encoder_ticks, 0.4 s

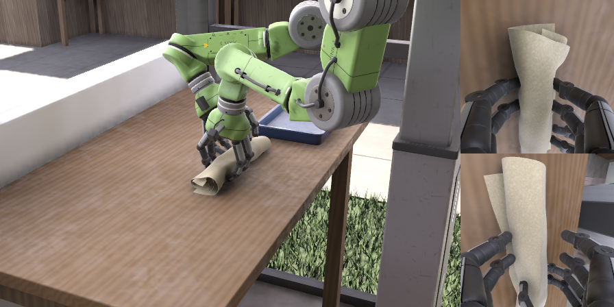R joints -20 -6 53 36 125 161 -48, 328 -39 873, -62 5 -79, -79 0 62, 67, tips 19 -42 146, 18 41 147, -18 41 146, -18 -41 146. L joints -30 -42 39 98 148 101 -1, 318 65 849, 18 -8 -98, 98 0 18, 37, tips 18 25 147, 18 -28 147, -18 -29 147, -18 25 147. Torso joints 815. Base. Camera -241 1179 1406, 40 -83 -39, -90 -44 0
1822,1976,2650,2462,3471,3885,1505,67,19,-42,146,18,41,147,-18,41,146,-18,-41,146,1701,1572,2491,3160,3729,3193,2037,37,18,25,147,18,-28,147,-18,-29,147,-18,25,147,815,0,0,2048

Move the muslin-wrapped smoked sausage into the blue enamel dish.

1723,1811,2564,2884,3560,3677,1761,66,19,-42,146,18,41,147,-18,41,147,-18,-42,147,1837,1807,2613,2750,3597,3678,1655,21,18,9,142,18,-5,140,-18,-7,140,-18,4,140,814,0,0,2048
